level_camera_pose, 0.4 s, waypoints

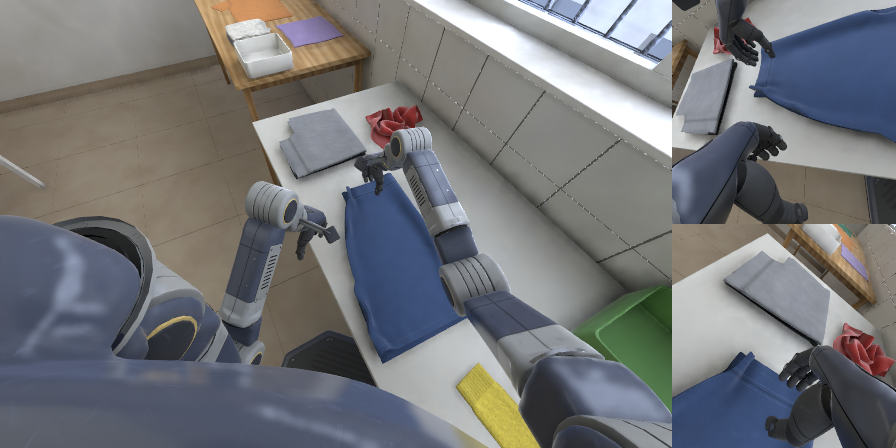R 110 584 490, 4 99 -12, -37 13 92, 47, tips 14 16 124, 21 78 125, 4 77 126, -12 78 122, -28 80 109. L -65 564 281, -12 97 -22, -45 -25 -85, 73, tips 15 -3 125, 21 -90 125, 4 -91 125, -13 -91 122, -28 -92 108. Base. Head 17 59. Camera 1430, 0 86 51, 100 0 0
R528646372504599488463513592047t500500500i500500500m500500500r500500500l500500500 L484641320488597478455475415073t500500500i500500500m500500500r500500500l500500500 B500500500 E500500

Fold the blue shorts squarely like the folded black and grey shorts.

R524649380505599490456511589047 Lm500499500l500498500
